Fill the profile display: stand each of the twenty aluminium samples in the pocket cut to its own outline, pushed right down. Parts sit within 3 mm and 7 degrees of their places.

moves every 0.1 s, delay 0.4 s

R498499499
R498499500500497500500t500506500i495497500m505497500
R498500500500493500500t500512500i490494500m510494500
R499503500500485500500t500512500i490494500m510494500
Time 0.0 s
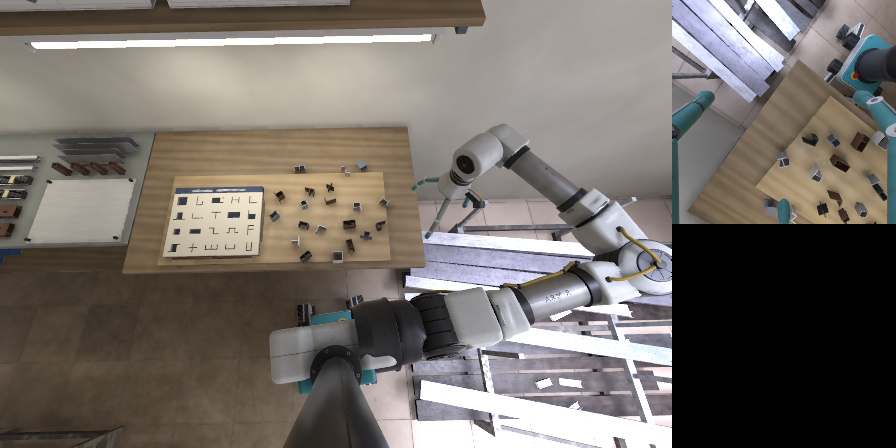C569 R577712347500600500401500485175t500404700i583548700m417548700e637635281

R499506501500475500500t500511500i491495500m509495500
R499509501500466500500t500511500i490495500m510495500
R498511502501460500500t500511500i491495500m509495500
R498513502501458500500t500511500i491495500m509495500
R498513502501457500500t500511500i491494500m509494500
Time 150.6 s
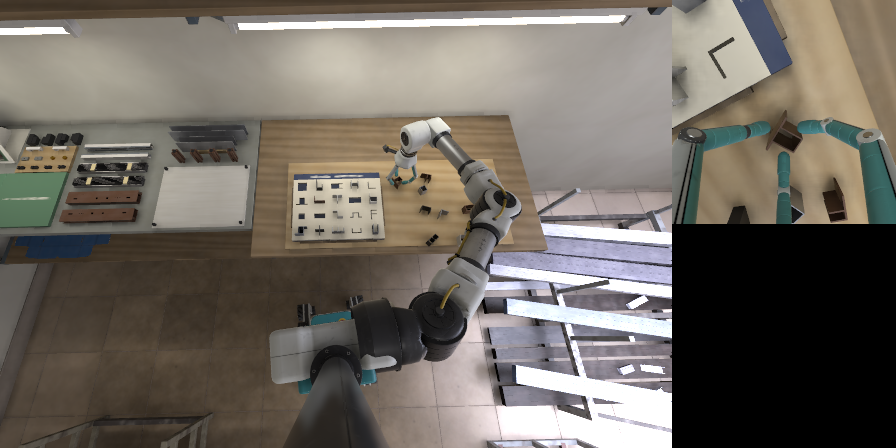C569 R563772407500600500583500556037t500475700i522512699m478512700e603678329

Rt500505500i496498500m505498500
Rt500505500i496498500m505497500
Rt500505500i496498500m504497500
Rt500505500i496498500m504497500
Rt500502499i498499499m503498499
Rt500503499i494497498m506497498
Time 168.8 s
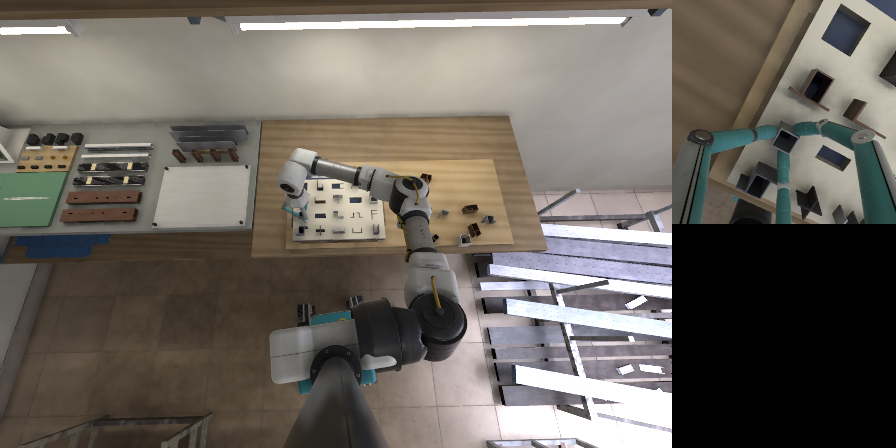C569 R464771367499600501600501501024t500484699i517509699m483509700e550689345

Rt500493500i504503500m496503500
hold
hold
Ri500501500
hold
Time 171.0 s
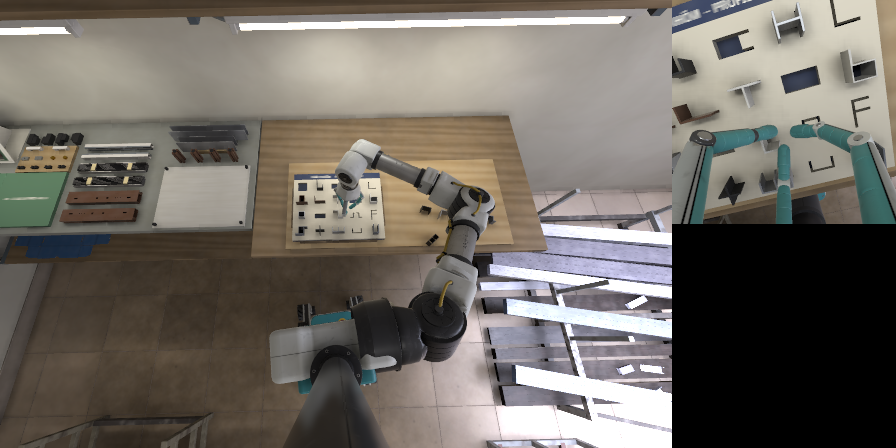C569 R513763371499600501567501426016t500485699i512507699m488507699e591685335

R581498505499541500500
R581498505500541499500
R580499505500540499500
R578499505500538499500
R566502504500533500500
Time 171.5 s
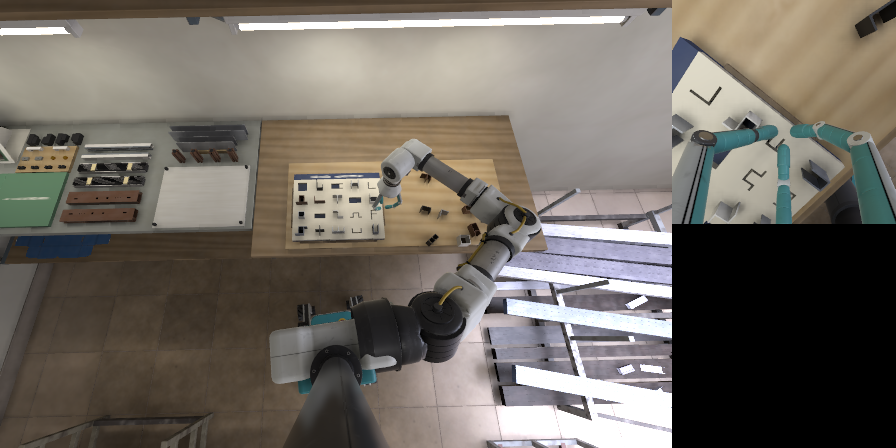C569 R548763374499600500513500401017t500485700i513508699m487507700e614680319

R552505503500526500500
R531508501500516500500
R516509501500508499500
R505506500
hold
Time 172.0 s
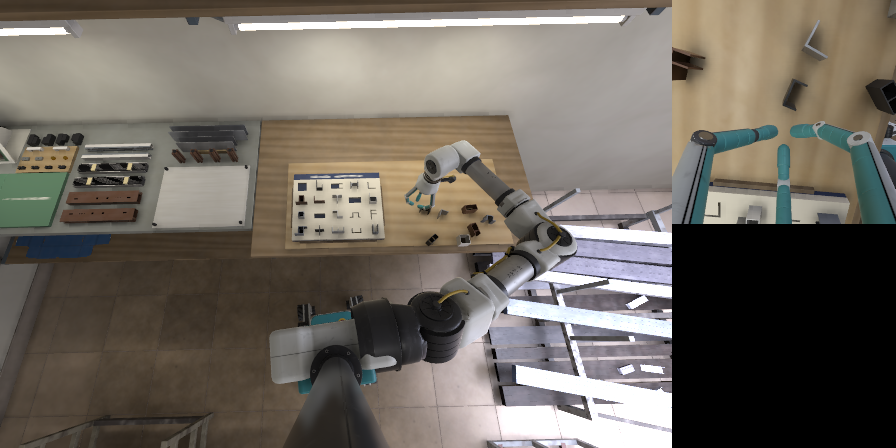C569 R580764377500600500458500409017t500485700i513508699m487507700e626674304

hold
R499499498501500500500
hold
hold
R499502499
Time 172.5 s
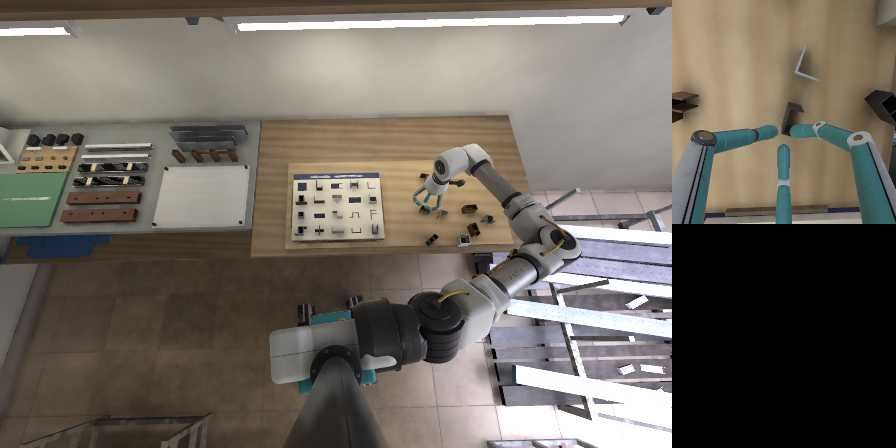C569 R586767377500600500449500414017t500485700i513508699m487507700e628673301

R499506499e499500502
R499511499
R499513499
R499512499500501500500
R499509499
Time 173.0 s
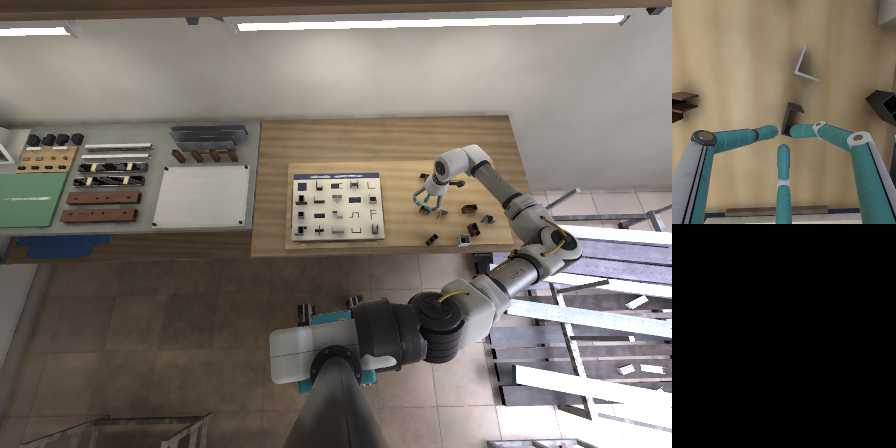C569 R586767377500600500449500414017t500485700i513508699m487507700e628673301

R499504499
hold
hold
Rt500504500i498499500m503499500
Rt500506500i496498500m505498500
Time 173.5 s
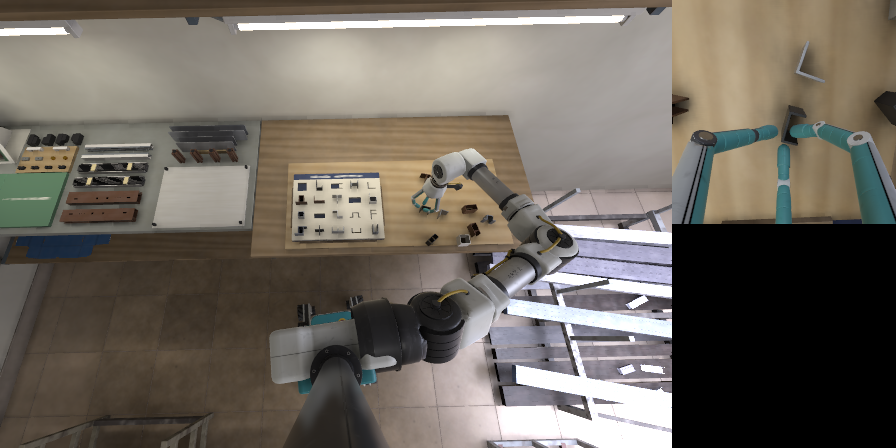C569 R586773377500600500448500415017t500485700i513508699m487507700e627674302

Rt500506500m505498500
Rt500506500i496497500m505497500
Rt500506500i496497500m504497500
Rt500505500i496497500m505497500
Rt500504498i496498498m504497498
Rt500506497i494496497m507496496
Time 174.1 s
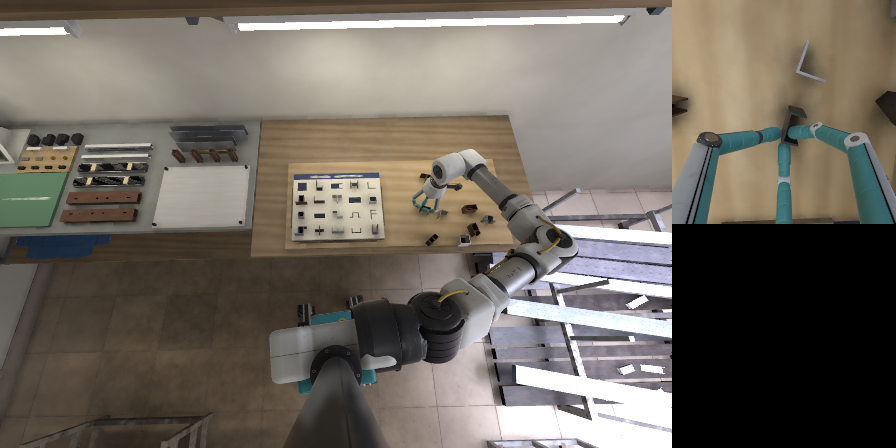C569 R586773377500600500448500415008t500491700i510506699m491505700e627674302

hold
Rt500505498
Rm506497498
hold
hold
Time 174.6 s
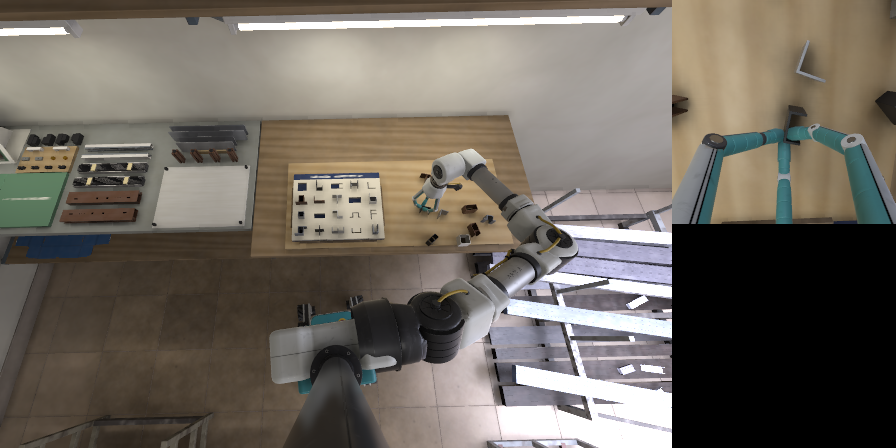C569 R586773377500600500448500415002t500494700i508505700m494504700e627674302

R499490499500499500500t500504499i495497498m505497498
R497480498500497500500
R493466496500491500500i495496498
R487460493500482500500
R481466490500471499500
R474478488500463499500
R470490487499457499500
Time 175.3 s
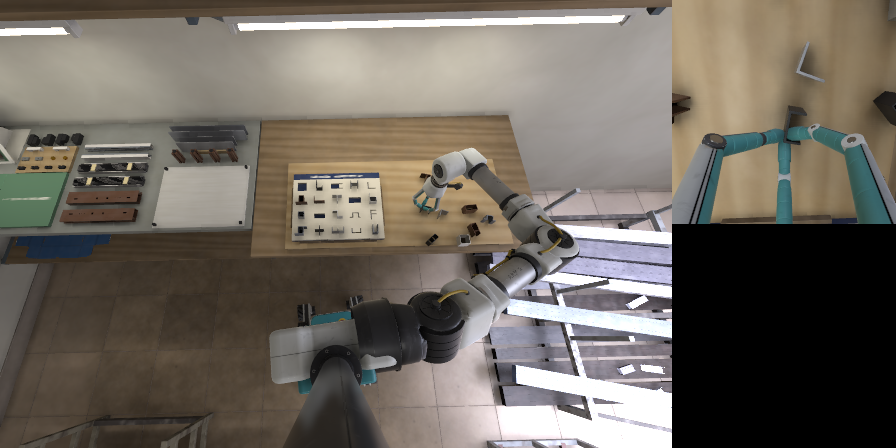C569 R586771377500600500449500414002t500494700i508505700m494504699e627674302

R469496486499455500500
R468498486499454500500
R469498485500454500500
R468498485500453500500
R468499485500453500500e495501508
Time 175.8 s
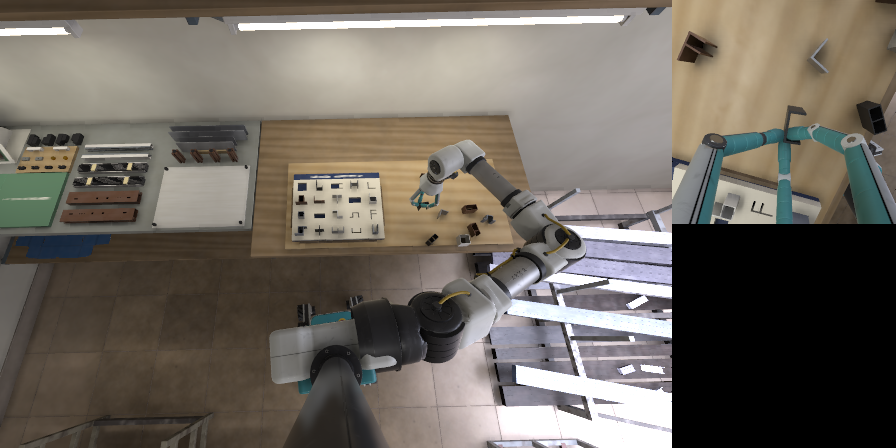C569 R578759374501600500489500401002t500494700i508505700m494504699e628671302

R468499485500454500500
R469499486500454500500
R468499485500454500500
R468499485500453500500
R469499485500453500500
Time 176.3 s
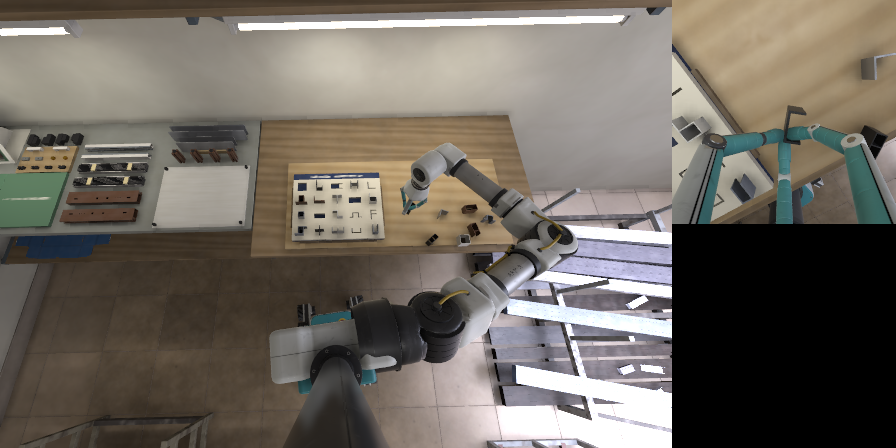C569 R565759368501600500556500417002t500494700i508505700m494504699e626672305

R469499486501453500500
R469498486501454500500
R468498486501454500500
R468498485500454500500
R469499485500454500500e489502513
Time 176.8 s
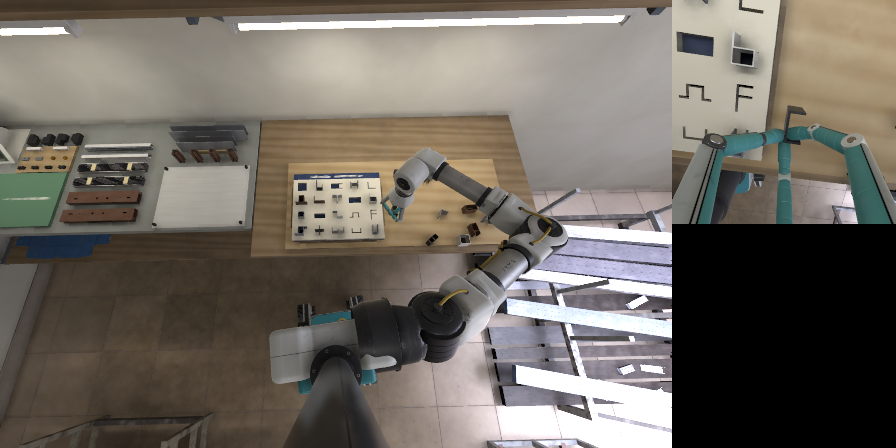C569 R552759362500600501596500472002t500494700i508505700m494504699e623674310

R469499485500454500500e488501514
R469499486500453500500
R469499486500454500500
R470501486500456501500
R474508488500462501500t500504498i494497497m504497498
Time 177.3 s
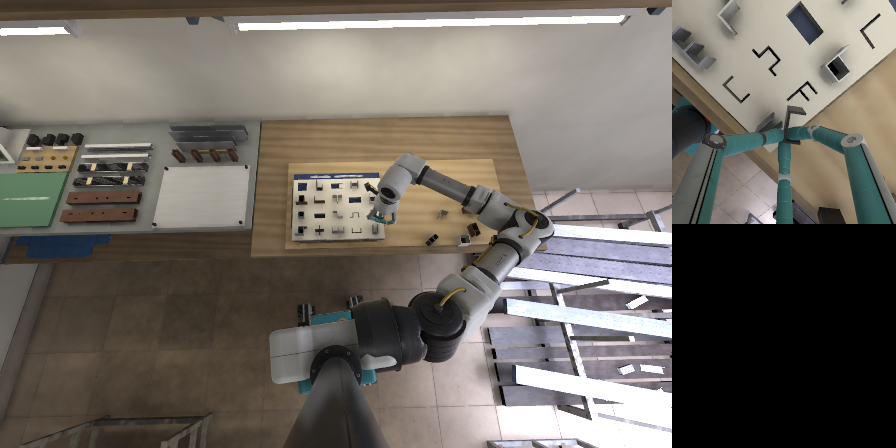C569 R539759356500600502592500540002t500494700i508505700m494504699e618676316

R480516491500470501500
R487520493500481500500
R493518496500490500500
R497512497
hold
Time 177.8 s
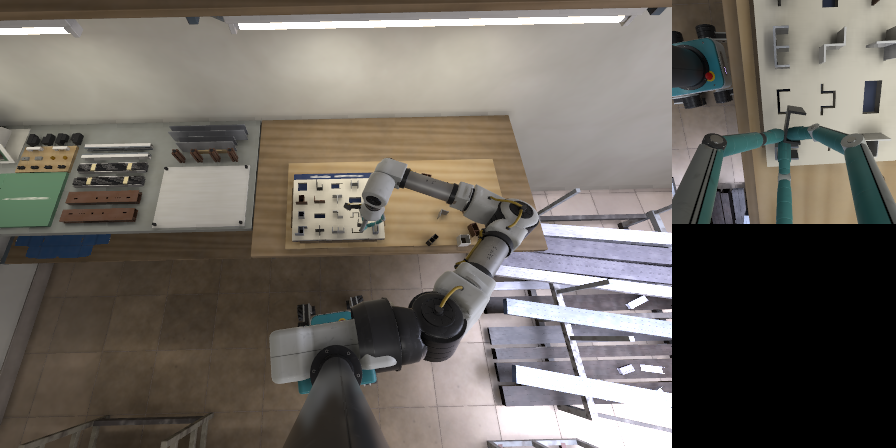C569 R526760351498600501547500588002t500494700i508505699m494504699e611678322

R500501499501500500500
hold
hold
R499500499
R498501499
